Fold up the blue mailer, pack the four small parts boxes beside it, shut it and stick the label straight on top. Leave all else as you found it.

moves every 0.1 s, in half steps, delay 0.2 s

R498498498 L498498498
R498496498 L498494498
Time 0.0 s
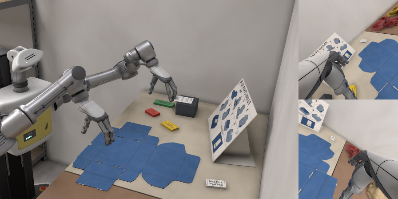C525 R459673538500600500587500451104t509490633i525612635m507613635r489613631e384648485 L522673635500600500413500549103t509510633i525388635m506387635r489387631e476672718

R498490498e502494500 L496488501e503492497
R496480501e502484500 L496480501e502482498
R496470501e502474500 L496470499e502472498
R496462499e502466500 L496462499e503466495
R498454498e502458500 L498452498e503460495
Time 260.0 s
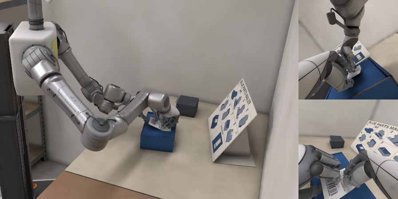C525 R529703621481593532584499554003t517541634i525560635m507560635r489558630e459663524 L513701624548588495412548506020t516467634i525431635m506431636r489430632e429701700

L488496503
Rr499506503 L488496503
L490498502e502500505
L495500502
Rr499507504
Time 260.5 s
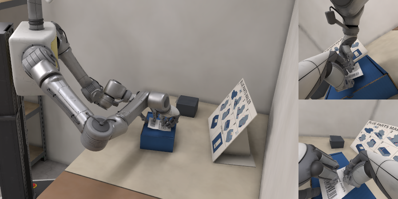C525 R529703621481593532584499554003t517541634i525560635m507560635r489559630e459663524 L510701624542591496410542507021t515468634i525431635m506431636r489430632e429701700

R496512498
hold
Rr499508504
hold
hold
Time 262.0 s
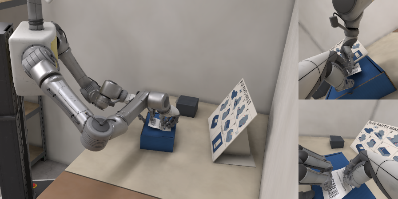C525 R528703621481593532584499554003t517541634i525560635m507560635r489559631e459663524 L506697624550587495413550506021t515468635i525431635m506431636r489430632e427703701

L499494502
Rr500511504
hold
R496506498 L506494501502502496500t501496500i500503500m500503500r500503500
R495490497r499512504 L523482502503508490500t501494500i500505500m500505500r500506500
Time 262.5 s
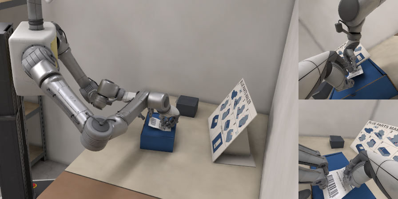C525 R529703621481593532584499554003t517541634i525560635m507560635r489559631e459663524 L506696625551586495414551506021t515468635i525431635m506431636r489430632e426703702

R492478489r499511504 L541476502502512486500i500505500m500506500e531478528
R483478470 L554486499t501495500i500505500m500506500r500506500e534474516
R473484449r500493498 L558498495t501495500i500505500m500506500r500506500e531476500
R468492438r500490497 L560504491t501495500i500505500m500506500r500506500e529478490
R470502443r500491497 L562508492t501495500i500505500m500506500r500506500e528478489
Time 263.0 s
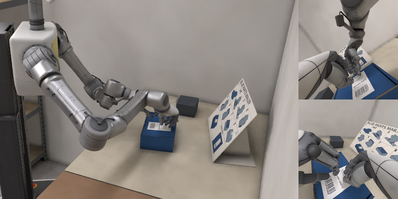C525 R525700613480593532584500554003t517541634i525560635m507560635r488567634e455659518 L519693624556582493419557512004t517460635i525439636m506440636r489439632e433698705

R479514461 L558512495t501495500i500505500e525480490
R487524481 L550518497498500499500t500497499i500502499m500502499
R494528495 L536526499t501485494i498509496m500505497
R498522499 L522534500t503471487i496516493m500509496
R496516500 L513538500t505464481i495521490m499511494
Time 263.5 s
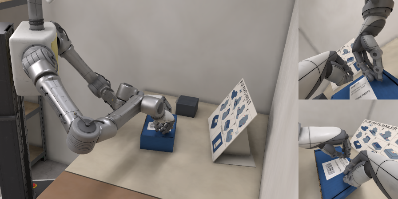C525 R521703606480593532584499554003t517541634i525560635m507560635r488560631e449658512 L532697622557582493419557511000t518454634i525444635m506445635r489444632e438694702

Rr500502501 L510536498t503474487i497517492m499507496
L505530498t503485493i499513495m500503499
Rr500502502 L497522501t501496497i498508497m501497502
L480510504t499505500i499503499m501495503
R496514498r500503503 L466508506t500501500i498505499m501497502r500504500e486512515
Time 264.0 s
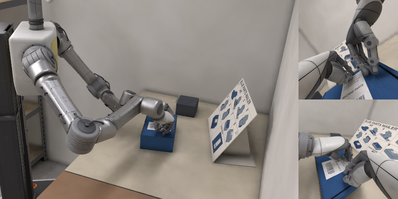C525 R521704606481593532584499554003t517541634i525560635m507560635r489559630e449658512 L534705622557582493419557511000t519449632i526442636m506451633r489444632e437695701

L461508508i498506498
Rr499503503 L461506508
Rr499504503 L459506507
L459506507
Rr499505503 L461506508t499499501i498507498
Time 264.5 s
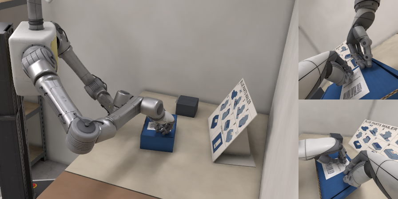C525 R522704606481593532584498554003t517541634i525560635m507560635r489559630e449658512 L524706623557582492419558511000t519449632i526441636m507447635r489448632e432699704

L461506508
Rr498505503 L459506507t499499500e481512513
L459506507t499500500e481510513
Rr498506503 L460506505t499500500e479510512
L466506506t499500500i498508497
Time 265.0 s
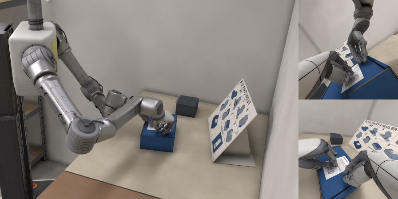C525 R521704606481593532584498554003t517541634i525560635m507560635r488559631e449658512 L513706624557582492419558511000t519448632i526440637m507447635r489448632e426703707

Rr499506504 L480504504t499500500
Rr499507504 Lt499500500
R496516498 Lt499500500
Lt499500500
R496510498t500497500i500503500m500503500r499511503 L499496502t499502500i498507498m500499500r500499500
R496496498t499494500i500506500m500507500r499513503 L497476501t497513502i500496499m500490501r500488501
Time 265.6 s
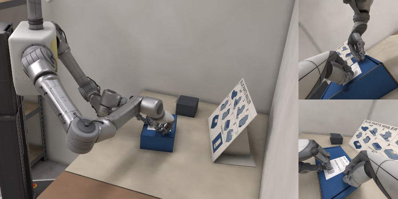C525 R521703606481593532584498554003t517541634i525560635m507560635r488559631e449658512 L510706625557582492419558511000t519448632i526440637m507447635r489448632e424704708

R496480498t498491499i500510500m500510500r499521503 L498454504t495527502i501480500m501476502r500475501
R497464501t498489500i500511501m500511501r500518502 L500446509t495528502i500477499m501471503r500471501
R496456503t498489500i500511501m500511501r501512498 L499452530501504503500t496524500i499480499m500482499r500482499e522484524
R494458499t498489500i500511500m500511500e506472492 L502462565502510510500m499488499r500490498e520478565
R491462491497502496500t498489500i500511500m500511500r501505498 L507472597504516515500i499496500r500494499e514472595
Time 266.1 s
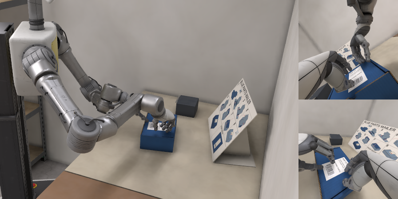C525 R521698605480593532584500554028t515529634i525573636m507573636r488580633e449655511 L510697627556583492418556512040t514477634i526419636m507421636r489420633e427702709

R484464479494508488500t499491500i500509500m500509500r500504499 L511480612505518518500e509464611
R474466470493510481500i500505500m500505500 L510482613505518518500r500498500e504456615
R470468461493512479500 L509482611504516515500e503446614
R469470458491512478500 L509482611504516515500
R469472458491512478500 L511484612505516518500
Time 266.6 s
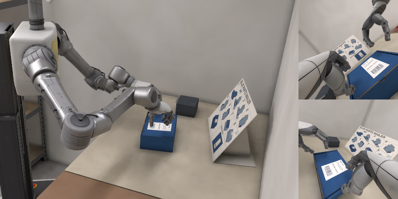C525 R517689599493596528587492548052t513517634i525585636m507585635r489586631e442649503 L513692654542590488414543527052t513484634i525415636m506415635r489415631e428692737

R474476466492510480500 L510484596504514515500
R485488481 L504488555503508508500
hold
R500500500500500500500
hold
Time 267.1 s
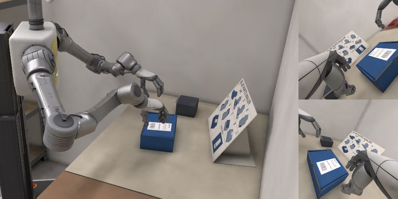C525 R513684592507597523589483543052t513517634i525585636m507585635r489586631e433647498 L514689673532594487414534537052t513484634i525415636m506415635r489415631e427680756

hold
hold
hold
L496502503
hold
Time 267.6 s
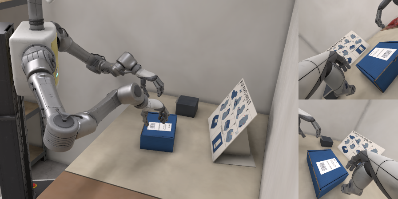C525 R513684592507597523589483543052t513517634i525585636m507585635r489586631e433647498 L514689672532594487413534537052t513484634i525415636m506415635r489415631e427680755

hold
L497498501
hold
hold
L497498501
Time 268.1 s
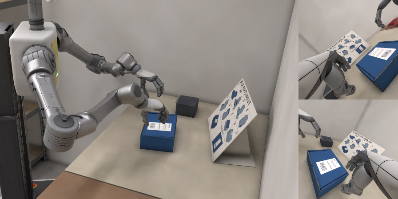C525 R513684592507597523589483543052t513517634i525585636m507585635r489586631e433647498 L514690672532594487413534537052t513484634i525415636m506415635r489415631e427680755

hold
hold
hold
hold
hold
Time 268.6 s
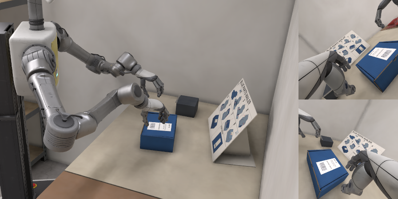C525 R513684592507597523589483543052t513517634i525585636m507585635r489586631e433647498 L514690672532594487413534537052t513484634i525415636m506415635r489415631e427680755

done
